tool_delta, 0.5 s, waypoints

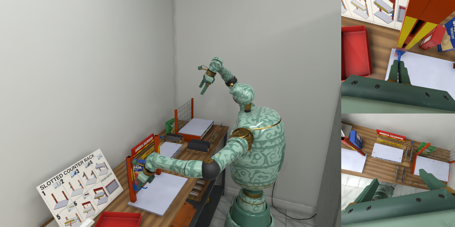R 212 361 1624, -44 87 21, 4 -21 98, 110. L -194 769 1070, -45 87 21, 44 1 90, 4. Base. Camera 900, -1 31 95, 100 3 0

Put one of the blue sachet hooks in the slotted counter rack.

R500500501 L496500509501500499496 B500500501
